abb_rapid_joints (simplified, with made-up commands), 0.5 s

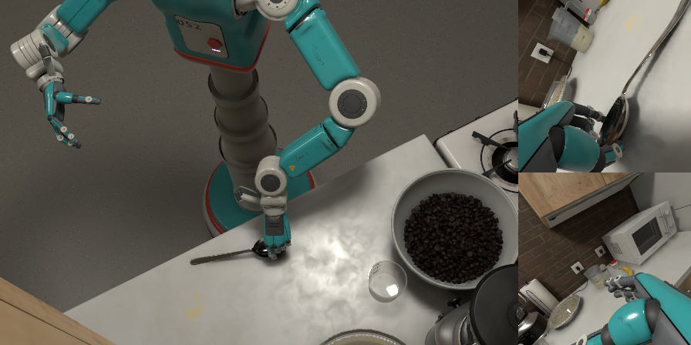R joints 26 41 0 128 -104 59 -99, 343 -91 1226, 8 99 -14, 99 -10 -11, 63, tips 10 -8 81, 14 69 82, 3 70 83, -8 70 80, -19 69 68. L joints 58 55 -92 97 17 -57 89, 369 226 923, 5 9 -100, -96 -28 -7, 12, tips 10 -20 81, 10 -56 83, 4 -29 45, -7 -27 40, -14 -27 37. Torso joints 490. Camera 714 423 2162, -36 -20 -91, -32 94 -9
T_ROB_R: MoveAbsJ [25.9,40.6,-0.2,127.5,-104.1,58.9,-98.8], v10, fine, tool0;
T_ROB_R: g_MoveTo 63.4;
T_ROB_R: Set_thumb [9.8,-7.6,81.3];
T_ROB_R: Set_index [13.9,69.4,82.1];
T_ROB_R: Set_middle [2.6,69.8,82.7];
T_ROB_R: Set_ring [-8.3,70.1,80.3];
T_ROB_R: Set_little [-18.6,68.6,67.6];
T_ROB_L: MoveAbsJ [57.5,55.4,-92.4,97.1,16.8,-56.6,88.7], v10, fine, tool0;
T_ROB_L: g_MoveTo 12.3;
T_ROB_L: Set_thumb [10.1,-20.0,81.3];
T_ROB_L: Set_index [9.9,-55.5,83.5];
T_ROB_L: Set_middle [4.0,-28.8,45.2];
T_ROB_L: Set_ring [-6.6,-27.5,40.2];
T_ROB_L: Set_little [-14.4,-26.6,36.5];
Set_torso [490.1];

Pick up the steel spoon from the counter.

T_ROB_L: MoveAbsJ [62.6,56.6,-98.3,92.3,20.6,-36.9,72.2], v50, fine, tool0;
T_ROB_L: g_MoveTo 9.4;
T_ROB_L: Set_thumb [10.3,-21.6,80.8];
T_ROB_L: Set_index [10.9,-54.5,83.6];
T_ROB_L: Set_middle [3.9,-28.7,45.7];
T_ROB_L: Set_ring [-6.7,-27.3,40.5];
T_ROB_L: Set_little [-14.2,-26.6,36.5];
